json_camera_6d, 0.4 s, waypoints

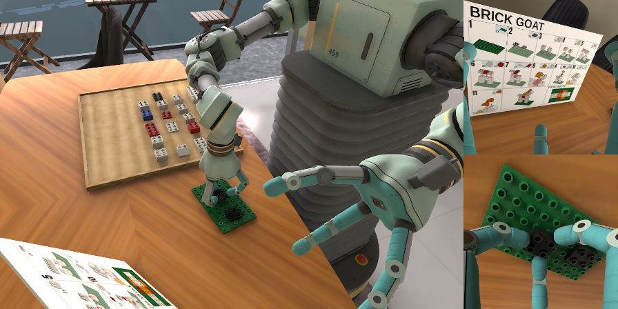R -30 103 780, -4 77 64, 55 55 -63, 31, tips 0 -22 131, 22 11 133, -21 10 133. L 88 102 342, -84 53 -8, -50 -83 -23, 142, tips 0 82 147, 71 -41 147, -71 -41 147. Base. Camera 1345, 4 -76 -65
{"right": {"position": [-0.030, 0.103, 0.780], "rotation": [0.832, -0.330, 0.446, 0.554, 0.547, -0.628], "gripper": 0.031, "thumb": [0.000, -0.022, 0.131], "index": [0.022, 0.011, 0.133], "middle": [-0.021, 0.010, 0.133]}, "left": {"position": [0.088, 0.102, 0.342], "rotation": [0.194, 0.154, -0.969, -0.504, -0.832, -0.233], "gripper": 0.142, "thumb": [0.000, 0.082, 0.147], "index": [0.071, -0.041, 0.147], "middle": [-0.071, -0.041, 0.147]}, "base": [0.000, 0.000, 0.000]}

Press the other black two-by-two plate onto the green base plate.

{"right": {"position": [-0.030, 0.104, 0.783], "rotation": [0.832, -0.333, 0.444, 0.554, 0.543, -0.631], "gripper": 0.016, "thumb": [0.000, -0.020, 0.131], "index": [0.011, 0.009, 0.128], "middle": [-0.011, 0.008, 0.128]}, "left": {"position": [0.088, 0.102, 0.342], "rotation": [0.194, 0.153, -0.969, -0.504, -0.832, -0.233], "gripper": 0.142, "thumb": [0.000, 0.082, 0.147], "index": [0.071, -0.041, 0.147], "middle": [-0.071, -0.041, 0.147]}, "base": [0.000, 0.000, 0.000]}
